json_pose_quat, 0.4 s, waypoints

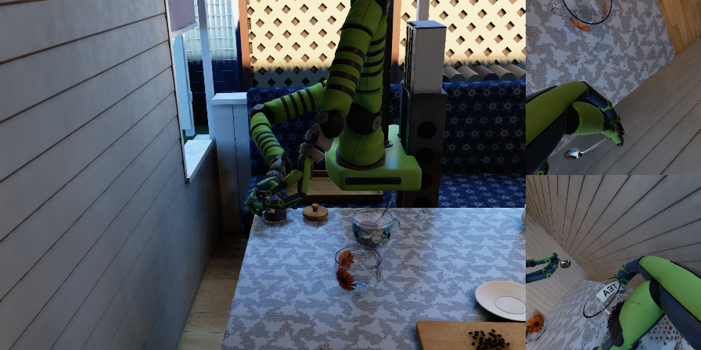R 334 459 36, -42 85 -31, 88 47 9, 98, tips 15 -15 143, 23 97 144, 6 98 144. L 348 702 191, 94 15 -32, 35 -31 88, 0, tips 15 -36 146, 23 -47 144, 7 -50 144. Camera 201 1884 724, 11 -92 -37, -99 -10 -5
{"right": {"position": [0.334, 0.459, 0.036], "rotation": [0.484, -0.394, -0.706, -0.335], "gripper": 0.098, "thumb": [0.015, -0.015, 0.143], "index": [0.023, 0.097, 0.144], "middle": [0.006, 0.098, 0.144]}, "left": {"position": [0.348, 0.702, 0.191], "rotation": [0.292, 0.631, 0.511, 0.505], "gripper": 0.000, "thumb": [0.015, -0.036, 0.146], "index": [0.023, -0.047, 0.144], "middle": [0.007, -0.050, 0.144]}}

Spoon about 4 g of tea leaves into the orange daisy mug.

{"right": {"gripper": 0.078, "thumb": [0.015, -0.003, 0.144], "index": [0.023, 0.085, 0.144], "middle": [0.006, 0.085, 0.144]}, "left": {"thumb": [0.019, -0.054, 0.144], "index": [0.020, -0.036, 0.139], "middle": [0.006, -0.042, 0.140]}}
